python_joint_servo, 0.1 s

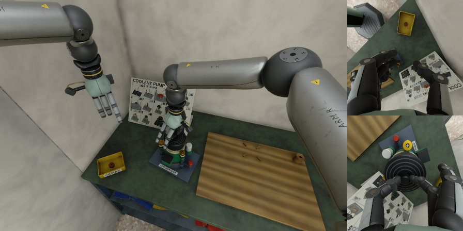R joints 100 7 -114 78 -69 15 32, 572 -15 1074, -1 1 -100, -65 76 1, 14, tips 0 -17 143, 23 77 145, 0 15 145, -23 86 142. L joints 125 32 -127 89 -74 29 -9, 589 250 1225, 0 0 -100, 87 49 0, 35, tips 0 27 145, 23 -26 146, 0 -26 146, -23 -103 129. Torso joints 906. Base. Head -1 45. Camera 139 0 1634, 70 -1 -71, -2 -100 0
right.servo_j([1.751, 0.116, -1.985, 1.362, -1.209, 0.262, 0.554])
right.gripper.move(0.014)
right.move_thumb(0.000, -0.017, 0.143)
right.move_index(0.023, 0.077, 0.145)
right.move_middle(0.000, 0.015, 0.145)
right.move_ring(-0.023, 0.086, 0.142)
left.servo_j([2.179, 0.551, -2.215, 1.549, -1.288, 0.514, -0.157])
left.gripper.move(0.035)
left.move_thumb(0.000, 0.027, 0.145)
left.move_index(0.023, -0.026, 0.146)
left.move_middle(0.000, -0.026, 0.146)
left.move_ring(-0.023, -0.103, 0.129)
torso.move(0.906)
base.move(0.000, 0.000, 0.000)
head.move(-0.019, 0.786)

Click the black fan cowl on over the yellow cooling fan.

right.servo_j([1.746, 0.116, -1.986, 1.363, -1.206, 0.256, 0.555])
right.gripper.move(0.000)
right.move_thumb(0.000, 0.016, 0.124)
right.move_index(0.023, 0.077, 0.146)
right.move_middle(0.000, -0.031, 0.111)
right.move_ring(-0.023, 0.089, 0.139)
left.servo_j([2.179, 0.552, -2.215, 1.550, -1.288, 0.514, -0.156])
